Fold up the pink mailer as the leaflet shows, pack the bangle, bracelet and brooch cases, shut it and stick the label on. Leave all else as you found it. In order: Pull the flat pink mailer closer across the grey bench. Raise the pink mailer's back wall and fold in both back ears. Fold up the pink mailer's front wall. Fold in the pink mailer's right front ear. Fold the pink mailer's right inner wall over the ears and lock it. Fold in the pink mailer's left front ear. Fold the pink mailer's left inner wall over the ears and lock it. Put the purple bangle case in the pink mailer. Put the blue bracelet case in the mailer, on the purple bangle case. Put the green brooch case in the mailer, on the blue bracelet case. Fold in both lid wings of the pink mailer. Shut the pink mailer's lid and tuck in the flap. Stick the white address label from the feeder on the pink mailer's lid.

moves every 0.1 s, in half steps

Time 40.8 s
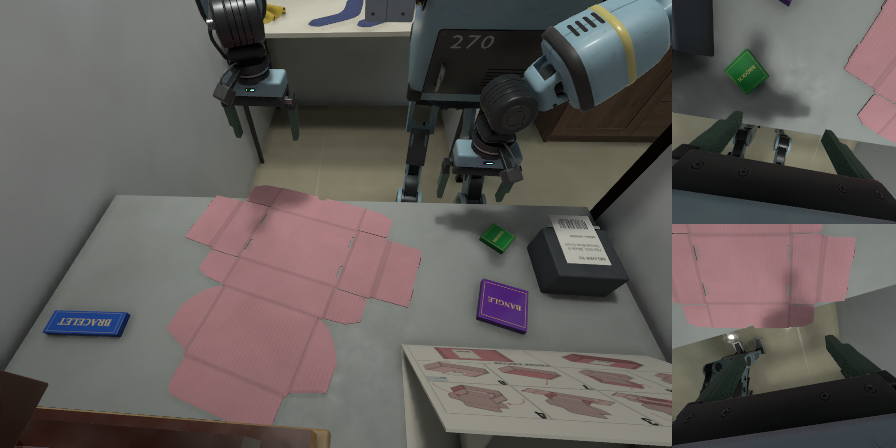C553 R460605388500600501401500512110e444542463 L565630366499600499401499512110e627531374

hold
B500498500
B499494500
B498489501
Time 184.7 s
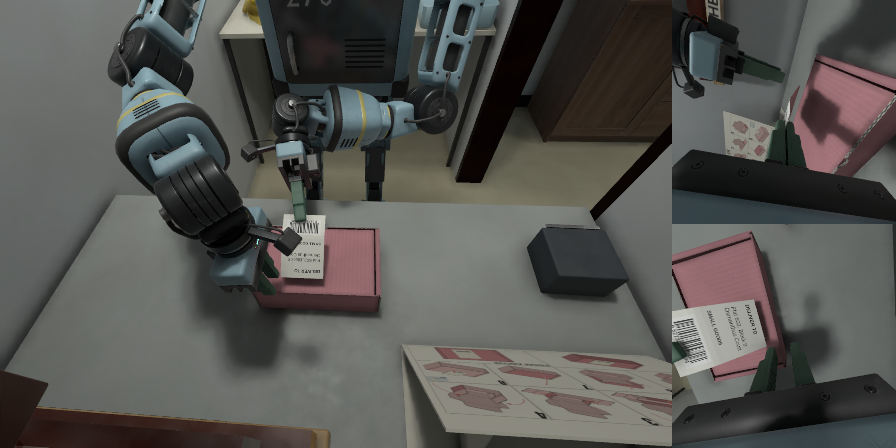C553 R469619311517599498493499400020e422563379 L481614338514533407502594534000e547606410

L503532500500498500500
R503500503 L502530501
R518508515 L499528507
R534518531 L500526513
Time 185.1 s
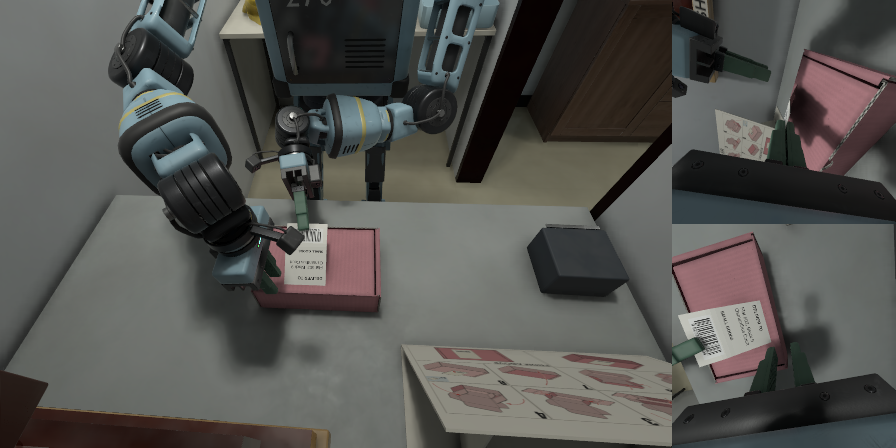C553 R470620313517599498493499400020e422564380 L481621339514533407502594534000e547607412

R543520539 L503526513
R544520537 L501526511
R541524535 L501528511
R535528530500498500500 L501526511
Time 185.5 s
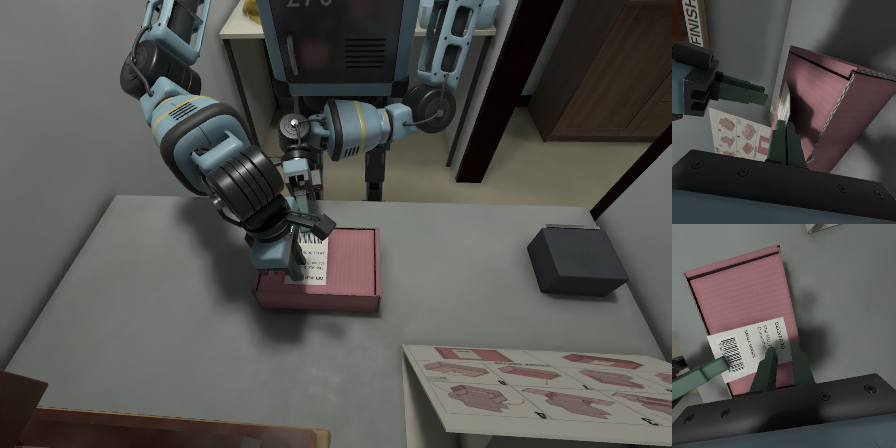C553 R480625321517599498493499400020e423570382 L481627341514533407502594534000e547608414

R524534518 L501516508
R514538509
R503532503
R501522498e503500500
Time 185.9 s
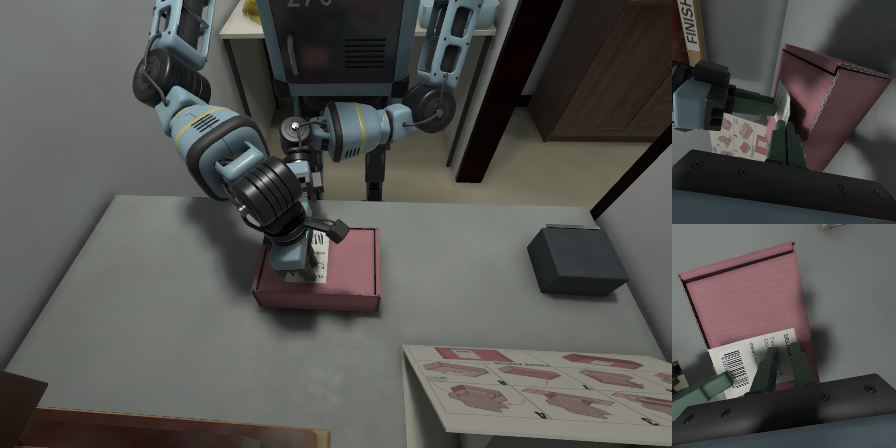C553 R483632323517599498494499400020e425573384 L481629342514533407502594534000e547609415

R500512500
hold
hold
hold
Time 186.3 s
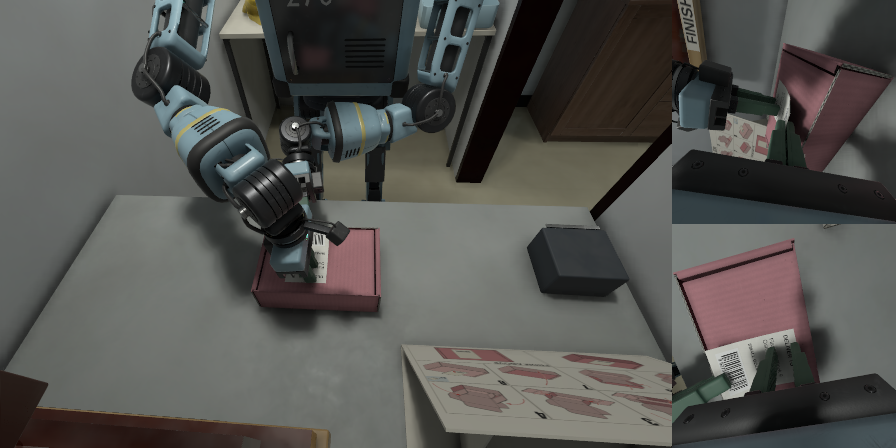C553 R483633323517599498494499400020e425573383 L481629342514533407502594534000e547609415

L500500500500500500512
hold
hold
hold
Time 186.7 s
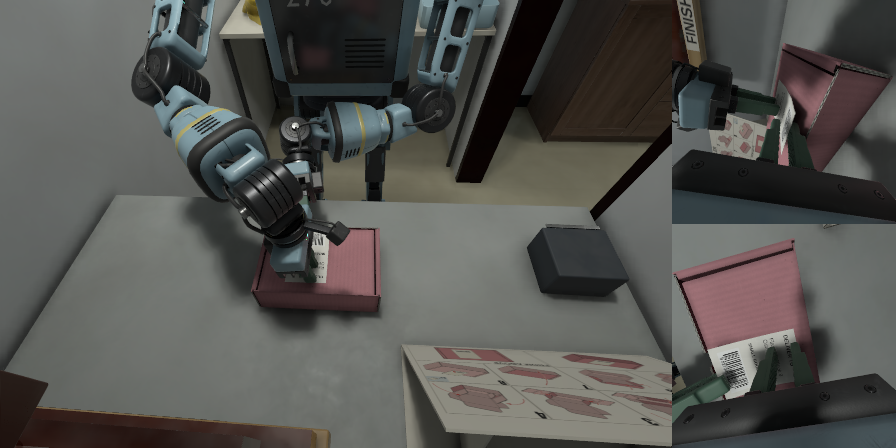C553 R483633323517599498494499400020e425573383 L481629342514533407502594534012e547609415

R500508500 L501492514
L504482542
L523474550503506503512
R500510500 L554472532512518507500e590510505
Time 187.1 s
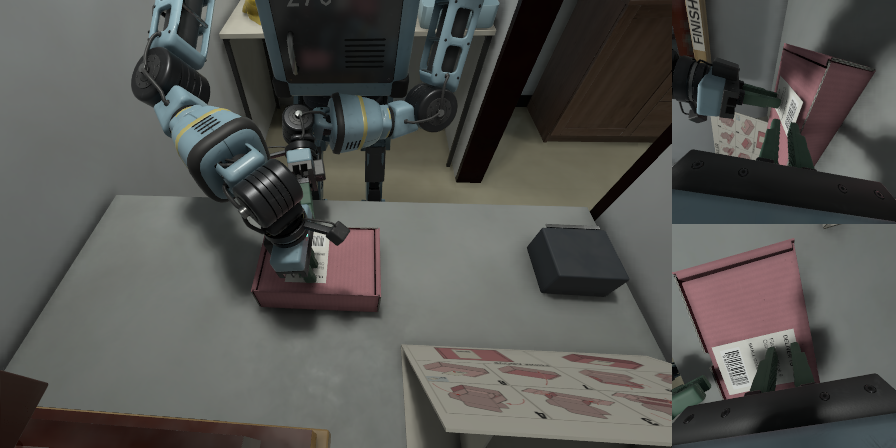C553 R483633323517599498494499400020e425573383 L483626350512535407502594535012e551611418

R500496503 L575472513517526511525e623500496
R501474506 L583470507518528513500e633490497
R502460525 L586468507518528513538
R502470559 L584470508518528513500
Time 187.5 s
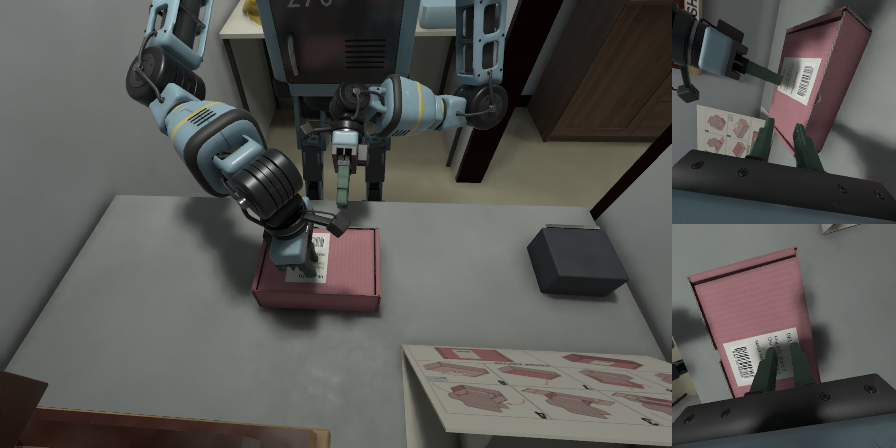C553 R484628326517599498494499400020e422572383 L501619352490547413502588547035e580609418

R502494572 L563476509514522512500
R501514558 L529488503506510505500
R500526534 L506498499502502501500
R500528516
